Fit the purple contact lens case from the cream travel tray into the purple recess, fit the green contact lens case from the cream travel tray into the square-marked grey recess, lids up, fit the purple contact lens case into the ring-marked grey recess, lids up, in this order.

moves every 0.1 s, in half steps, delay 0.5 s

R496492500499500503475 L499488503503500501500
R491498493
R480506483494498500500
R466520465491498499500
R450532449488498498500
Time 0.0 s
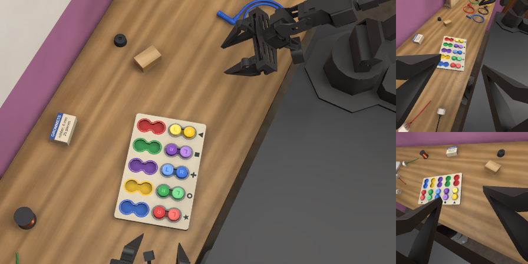C568 R527821421428568487490508599066 L494801316514561578597509476066

R439538439488498497500
R437546438492500497500
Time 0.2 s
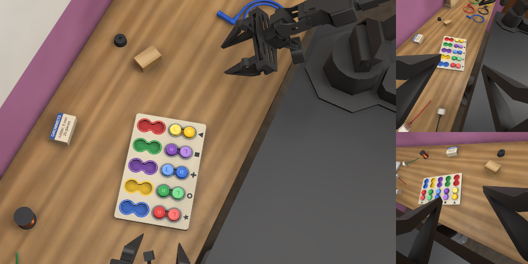C568 R527821421428568487490508599041 L494801316514561578597509476066

R449536452
hold
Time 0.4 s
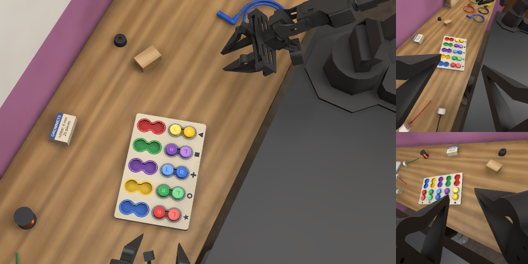C568 R526822420428568486489509599041 L494802316514561578597509476066

R480504484
hold
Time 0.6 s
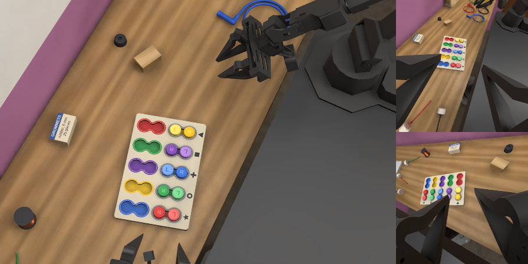C568 R523825416429569484489512599041 L494802316514561578597509476066

R488492497499500503500
hold
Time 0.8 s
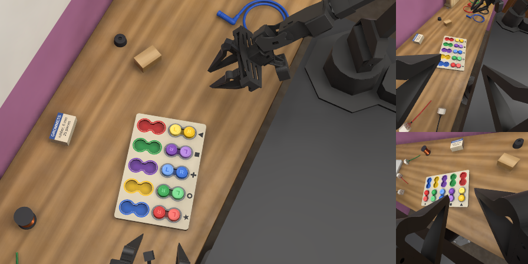C568 R518831411431570482489514598041 L494802316514561578597509476066

hold
R474510480499502503500
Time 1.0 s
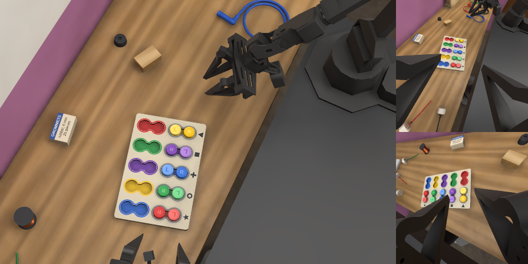C568 R517832409431570482489514598041 L494801316514561578597509476066

R461528464498504501500
R453538455502506499500
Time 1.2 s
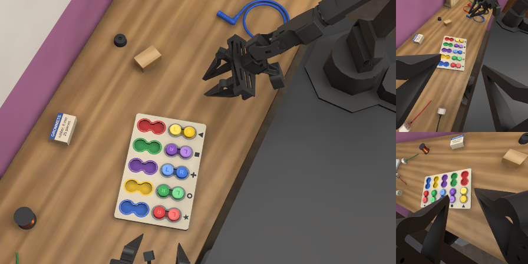C568 R516832409431570482489514598041 L494801316514561578597509476066

R453540455506506498500
R457538460508508499500
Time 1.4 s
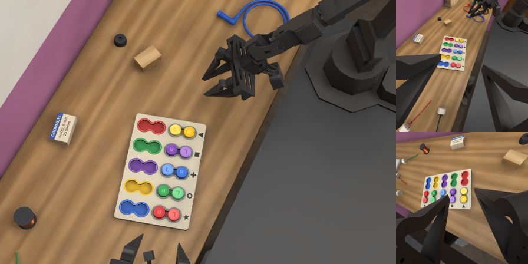C568 R516832409431570482489514598041 L494801316514561578597509476066

R460538461509510496500
R460544461511514491500
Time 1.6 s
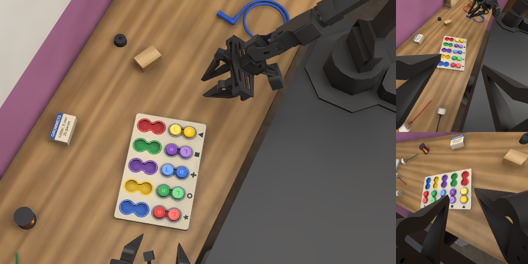C568 R514834407431570483490515598041 L494801316514561578597509476066

R457552460513516486500
R459562459515520479500
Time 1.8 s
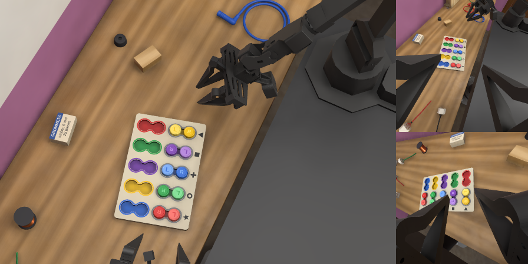C568 R512837405432571483491514599041 L494801316514561578597509476066

R461566458513522473500
R467564462508520468500
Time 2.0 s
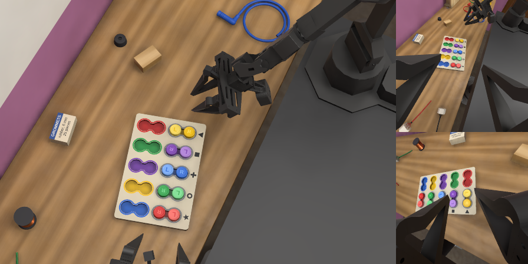C568 R509840402432572486492511599041 L494801316514561578597509476066

R473556466502518469500
R478544473497516473500
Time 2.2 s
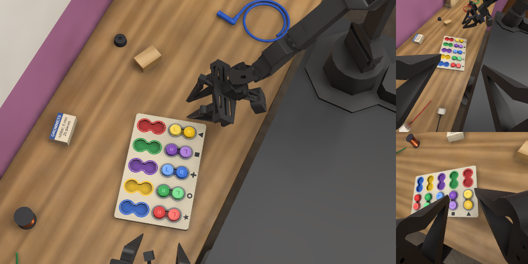C568 R507844399434574491494507600041 L494801316514561578597509476066

R481532475493514479500
R486518482495510487500
